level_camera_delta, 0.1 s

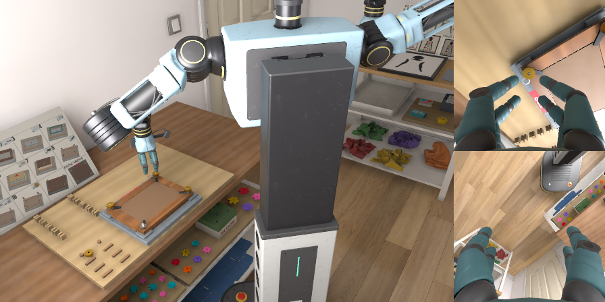R 462 480 1301, 0 100 0, -99 0 -14, 112, tips 19 -66 131, 19 66 131, -19 66 131, -19 -66 131. L -307 794 1126, 0 100 0, 37 0 -93, 30, tips 19 23 131, 19 -24 131, -19 -23 131, -19 23 131. Base. Camera 904, -2 55 83, 100 4 0

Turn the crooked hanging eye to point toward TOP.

R500500500t500500500i500500500m500500500r500500500 L500495500500500500501i500500500m500500500r500500500 B500500500
